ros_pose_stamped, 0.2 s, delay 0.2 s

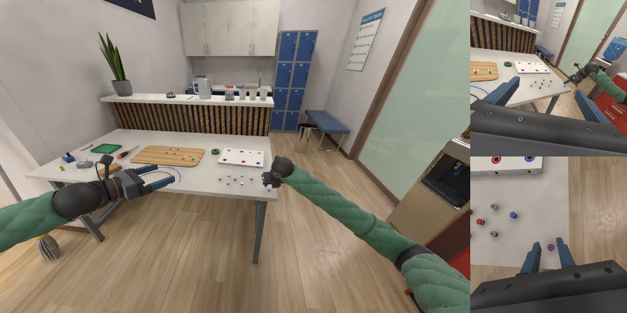R 748 -225 845, 50 2 -87, 3 -100 0, 32. L 590 216 1063, 69 -70 -16, -70 -71 7, 110. Camera 148 -4 1395, 85 -6 -53, -7 -100 0
right_pose: {position: {x: 0.7476, y: -0.2254, z: 0.8452}, orientation: {x: -0.966, y: -0.013, z: -0.259, w: 0.004}}
right_gripper: {position: 0.0316}
left_pose: {position: {x: 0.5904, y: 0.2161, z: 1.0630}, orientation: {x: 0.714, y: -0.270, z: 0.587, w: 0.271}}
left_gripper: {position: 0.1100}

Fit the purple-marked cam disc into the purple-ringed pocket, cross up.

right_pose: {position: {x: 0.7462, y: -0.2255, z: 0.8207}, orientation: {x: -0.966, y: -0.013, z: -0.258, w: 0.004}}
left_pose: {position: {x: 0.5908, y: 0.2161, z: 1.0627}, orientation: {x: 0.714, y: -0.270, z: 0.587, w: 0.270}}
